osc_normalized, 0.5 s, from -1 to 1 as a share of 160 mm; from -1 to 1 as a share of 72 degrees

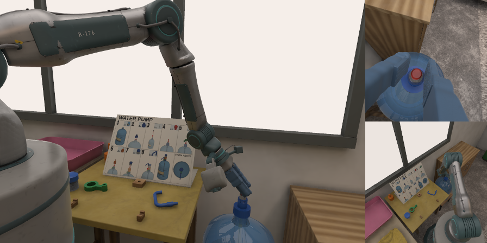R 553 -434 82, 9 -67 -74, -99 -13 -1, 27. Base. Camera -159 -501 465, 90 39 -21, 41 -91 3

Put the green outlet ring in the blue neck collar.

[-0.052, 0.324, 0.263, 0.020, -0.002, -0.027, 0.39, 0.000, 0.000, 0.000]
